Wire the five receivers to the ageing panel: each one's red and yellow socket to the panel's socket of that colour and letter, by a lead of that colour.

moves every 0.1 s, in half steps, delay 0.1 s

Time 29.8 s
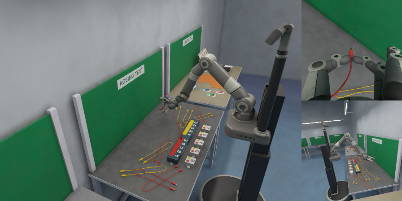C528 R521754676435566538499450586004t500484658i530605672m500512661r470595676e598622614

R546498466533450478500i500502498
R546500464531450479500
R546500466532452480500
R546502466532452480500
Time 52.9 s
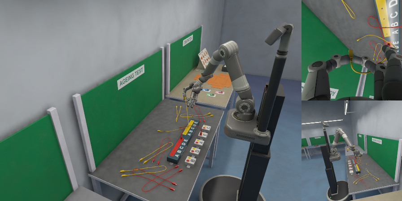C528 R572725663437578496536524410004t500484659i530595676m500511661r470596676e620600598

R567598510464520498500
R559598508464518498500
R548598507470514496500
R537596506477512498500
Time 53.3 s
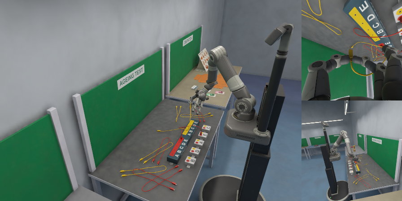C528 R585747665437576484523499403004t500484659i530595676m500511661r470596676e612615619

R526592503485508498500
R520584503491504498500
R511570501e482556540
R504554499e482544526
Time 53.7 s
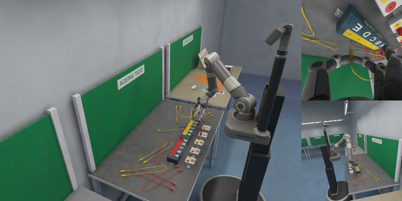C528 R589766665437575480519490402004t500484659i530595676m500511661r470596676e609629633

R500534500
R500520500
R500510500
hold
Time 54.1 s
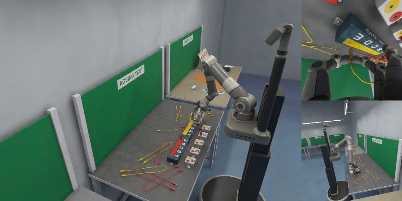C528 R589771665437575480519491402004t500484659i530595676m500511661r470596676e607634636

hold
R498508499501500498500
R496516499
R496514499501502498500
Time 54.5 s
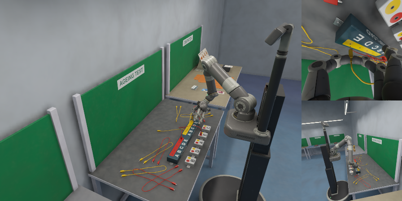C528 R589773665438576481519491402004t500484659i530595676m500511661r470596676e606635636

R500508500
R500506500
R500506500
R500504500
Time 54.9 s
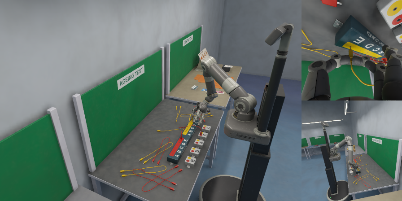C528 R589775665438576482518491402004t500484659i530595676m500511661r470596676e606636636

R500504500
hold
hold
hold
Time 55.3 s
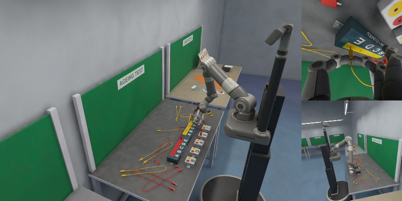C528 R588775665438576482518491402004t500484659i530595676m500511661r470596676e605636636

R500502500500498500500t500515491i500501500m500478485
R500504500501496498500t500516490m500476483
R500504500502496485500i500500501r500499500
R498502499505496474500m500475483
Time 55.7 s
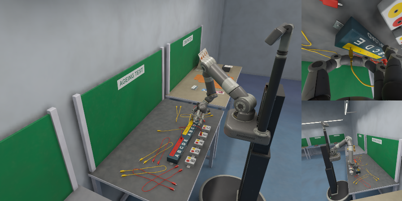C528 R589775666442579481520491402004t500484659i530596676m500511661r470596676e603636634

R493502496506496469500r500499500
R495502497507498467500i500499500r500499500
R498502499507498465500
R495504497505498467500
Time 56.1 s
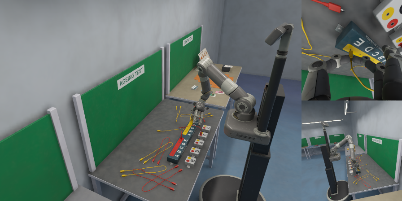C528 R589775665463591484520491402004t500484659i530594677m500511661r470594676e593633621

R495508497505498480500
R499512498502498491500
R502516499
R500514500
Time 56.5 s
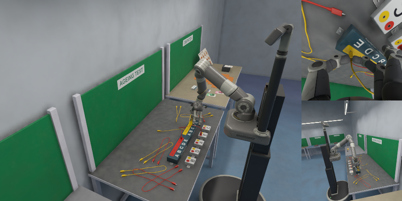C528 R589777666471595486520492402004t500484659i530595676m500511661r470594676e589634617

R499518496
R496520495
R496524495
R497526497
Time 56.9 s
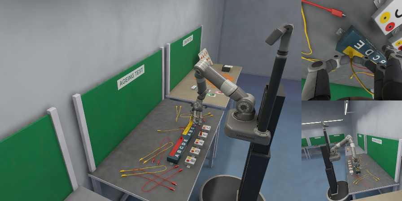C528 R588778665471595486520492402005t500484658i530595676m500512661r470594676e589635618

hold
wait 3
R497514497
R497508497t500512494m500480489
R497504497t500504498m500493497
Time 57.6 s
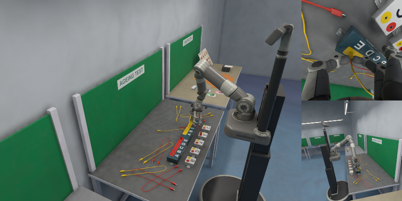C528 R588778665471595486520492402005t500484658i530595676m500512660r470594676e589635617

R498502499t500499500m500501500
R498500499t500498500m500502500
R499496498t500496500m500504500
R504482499t500495500m500505500
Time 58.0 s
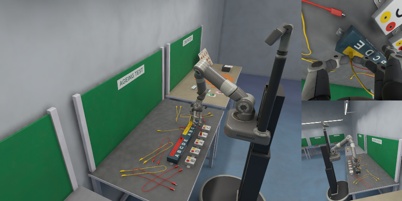C528 R588778665472595486520491402008t500483658i530595676m500513661r470594676e589634617

R507464504i500515492m500507500r500514493
R508442514i500517491m500505500r500517491
R507422525i500517490r500517490e521460477
R503408541i500516489r500516489e523458479
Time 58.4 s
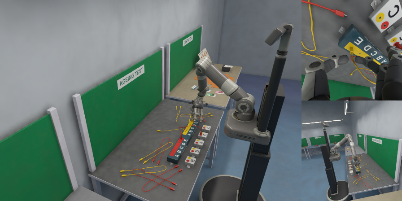C528 R590766668471595486520492402017t500479658i530610668m500519661r470609669e592627613

R500406550i500514490r500514490e527462486
R497436534498506501500i500511492r500511492e519476493
R492474509497512503500r500506495
R481488493495522506500i500502498
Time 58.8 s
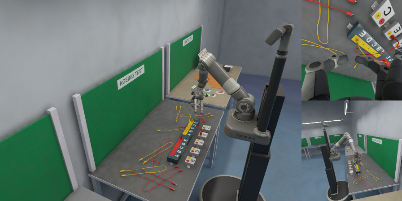C528 R589752675470594486516491402018t500479658i530623658m500520661r470624658e597621611

R475488486494534508500r500501499
R470490484491544511500r500503497
R463494481489552512500
R461498480485554513500
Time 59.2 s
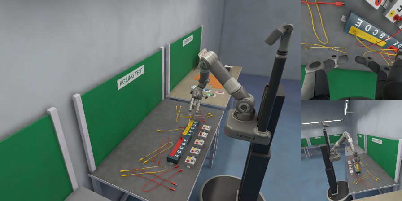C528 R582749672460591491484484403018t500478658i530624657m500520661r470622659e599617608

R461500480484552515500
R462502482481550514500
R462500482479550514500
R461500480477550515500
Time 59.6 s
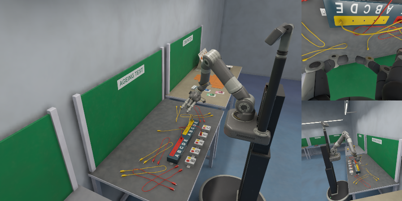C528 R573749667448586497451468419018t500478658i530624657m500520661r470622659e602614607

R461500480475550515500
R461500480475546514500
R462500482473546514500
R462500482471546515500e500500500
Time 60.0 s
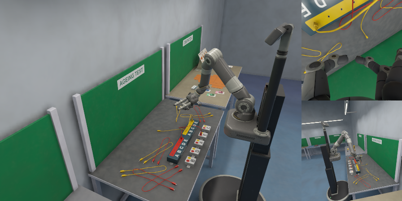C528 R564749663440580502430448450018t500478658i530624657m500520661r470622659e604613606

R462500482468544513500
R459500481468542513500
R460500482468544513500
R461500480467544514500
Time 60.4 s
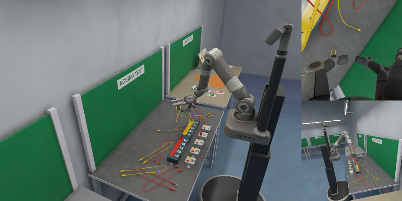C528 R555749659433574505426434491018t500478658i530624657m500520661r470622659e604612606

R461500480466542512500
R462500482464540512500
R462500482464540512500
R462502482464540512500
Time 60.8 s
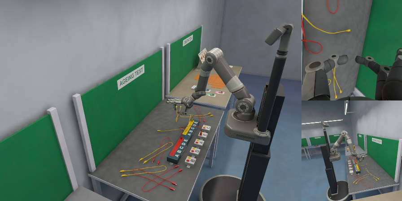C528 R547749655429570507436431533018t500478658i530624657m500520661r470622659e605612608

R459500481463540511500
R459500481462540511500
R459500481462540511500
R462502482462540511500e494504500
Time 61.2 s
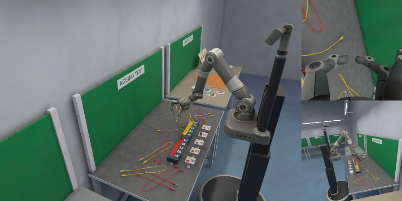C528 R537750651426567510457442569018t500478658i530624657m500520661r470622659e605613609

R462504482463538511500
R461518480463538511500
R462534482462540511500
R463558481463538509500
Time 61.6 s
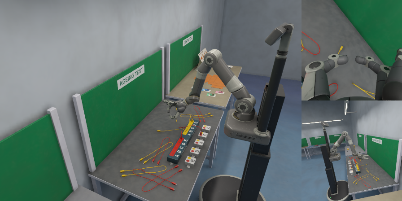C528 R529754647425564514486464592018t500478658i530624657m500520661r470622659e602616611

R464578483467534509500
R471592487475526507500e445578534
R481598491483518505500e447584532
R491588492490510503500e456578529
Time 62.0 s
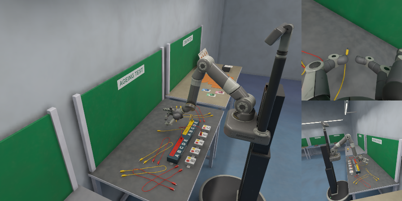C528 R522773644425564516507484598018t500478658i530624657m500520661r470622659e591632618

R499572496496506501500e469564523
R500550500e479546514
R500530500e488530508
R502514499e495514504
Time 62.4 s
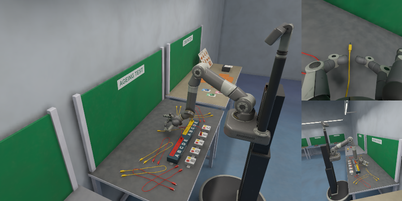C528 R522785643425564517510486598018t500478658i530624657m500520661r470622659e586643622

Re498504501
hold
hold
R494500502
R484502503
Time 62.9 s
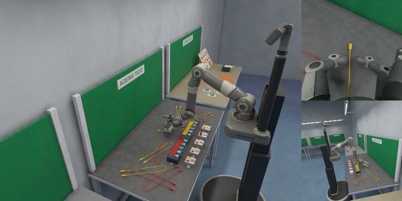C528 R522785643425564517510486598018t500478658i530624657m500520661r470622659e586643622

R471508502
R464514504500502500500
R462518505
R468522503501502502500
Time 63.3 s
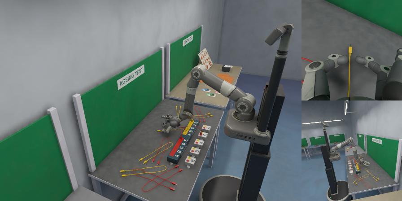C528 R515787644425564517511486598018t500478658i530624657m500520661r470622659e583647621

R478524502
R486522502e486524496
R494516500
R498510499
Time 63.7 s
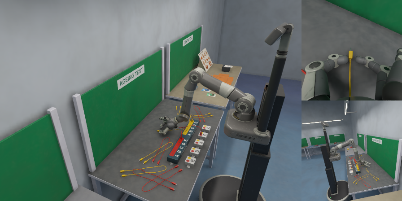C528 R511792645425563518511486598018t500478658i530624657m500520661r470622659e581652620

R500504500
hold
Rt500504500m500495500r500503497
Rt500505500m500494500
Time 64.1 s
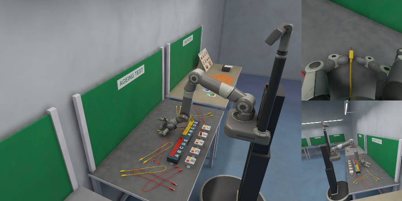C528 R511793645425563518511486598018t500478658i530624657m500520661r470622659e580653621

hold
Rt500504500m500494500r500503497
Rt500504500m500494500
Rm500494500
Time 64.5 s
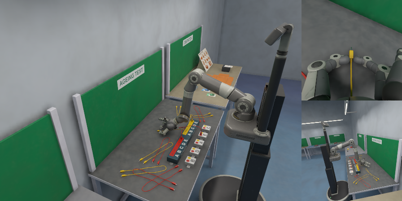C528 R511793645425563518511485598007t500483658i530624657m500513661r470621660e580653621

Rt500501498m500495497r500503497
Rt500502497i500497503m500494495r500502499
Rt500504497i500495504m500493495r500501499
Rt500505498r500500499
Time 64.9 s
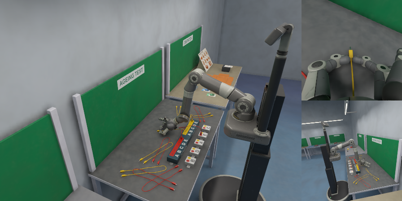C528 R511793645425563518511485598005t500483658i530623658m500511660r470621660e580653621

Rm500493497r500497502
R500498500t500506497i500495504m500492496r500494504
R500496500i500495504m500491496r500495504
R500488500t500506497i500494504m500490495r500495504
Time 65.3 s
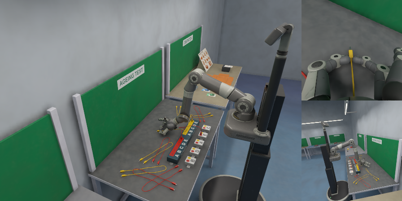C528 R511793645425563518511485598005t500484658i530618663m500512661r470618662e581652620

R500480500t500507496i500495503m500489494r500496504
R500472500i500496502r500495504
R500470500i500497502m500488493r500495503
R500480500t500508496i500498502m500487493r500499500
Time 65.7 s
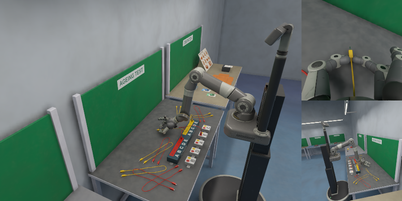C528 R511788645425563518511485598005t500484658i530611667m500512661r470613667e582648620

Rt500509495i500498502r500498501
Ri500497502m500486492r500497502
hold
Rt500510494i500497502m500484491r500496503
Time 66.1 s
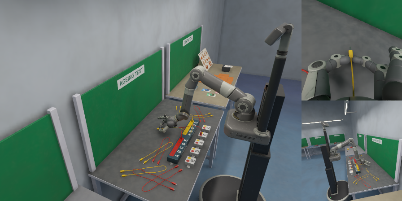C528 R511786645425563518511485598005t500484658i530608669m500511661r470609668e583647619

hold
Rt500511493i500497502m500483489r500497502
hold
Rt500512493i500497502m500482489
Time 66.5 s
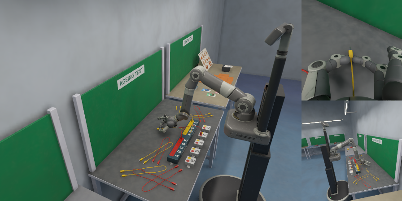C528 R511786645425563518511485598004t500484659i530605671m500511661r470606671e583647620

R500496500t500512492i500497502m500481488r500498501
R500486500t500513492i500496502m500480487r500496502
R500472500t500512492m500481488r500495502
R502450501499500498500t500511493i500496502m500482489r500495503e516454483
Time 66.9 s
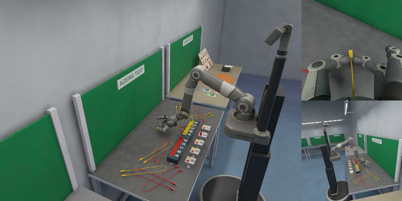C528 R511783645425563518512486598004t500484659i530601673m500511661r470602673e584644619

R505430503495504497500i500496502m500483489r500494503e527436480
R511416503489512497500i500495502m500483490r500495503e544420481
R523410506482518495500m500484490r500496501e560412483
R534406509473526493500i500497501r500497501e575408485
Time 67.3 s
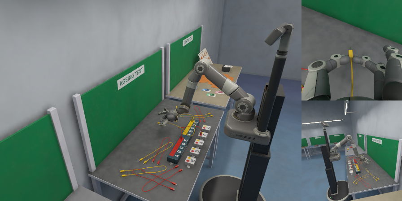C528 R513766645428567519519493598004t500484659i530596676m500511661r470596676e593627615

R541406511466532491500
R546406510462536490500t500510494
R548416507463536488500
R543440504468532490500
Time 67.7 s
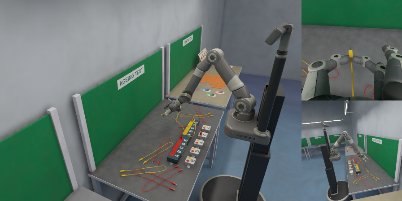C528 R523747647438576518545515588004t500484659i530595676m500511661r470595676e614610613

R537460504473526491500
R537470504473526491500
R543478504469530492500
R548488499464532492500
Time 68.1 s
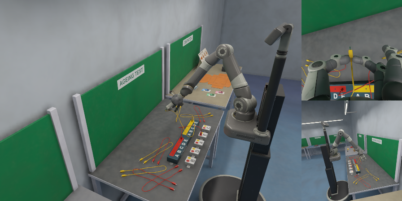C528 R532739648446583514564529571004t500484659i530595676m500511661r470595676e629606618

R551496498462534490500
R557498496459538489500
R560500493459540489500
R564500490459538489500e557508525
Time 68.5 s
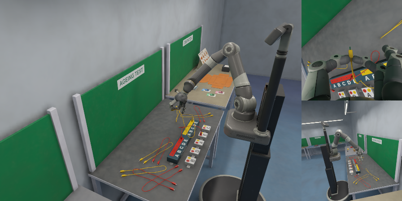C528 R545739647456590503583539540004t500484659i530595676m500511661r470595676e642606624

R565500488459538489500e559510523
R567500487460540491500e553508518
R566502485460540491500e549506513
R568502483457538489500
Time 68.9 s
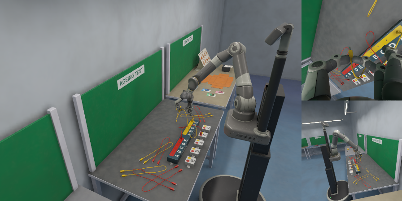C528 R560739643462592488592539501004t500484659i530595676m500511661r470595676e654607627

R571500480457538489500
R573500479459538489500
R574502477459538489500
R575508472459538489500e549506503
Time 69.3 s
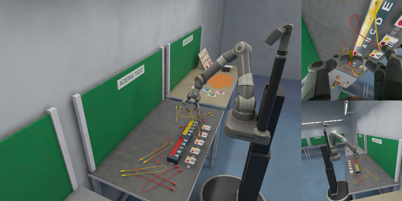C528 R576739638463588471590526464004t500484659i530595676m500511661r470595676e663607627

R579524471459540489500e549516513
R580542469459538489500e549526525
R576564468462536490500e546544543
R572584469466534489500e543560556
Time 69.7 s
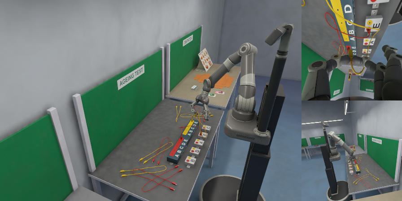C528 R593747631459581458575504434004t500484659i530595676m500511661r470595676e674613633

R561596472473528491500
R544598481479520493500
R526590488488510495500
R511576495497504497500
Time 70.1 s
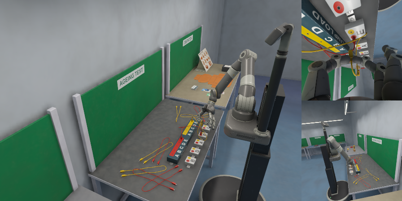C528 R603768627455575451564488424004t500484659i530595676m500511661r470595676e681630647

R503550497e500542529
R502530499
R501514502
hold
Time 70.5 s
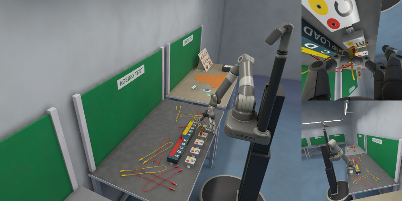C528 R604776626455575451563488423004t500484659i530595676m500511661r470595676e681637651

hold
hold
hold
R502504499
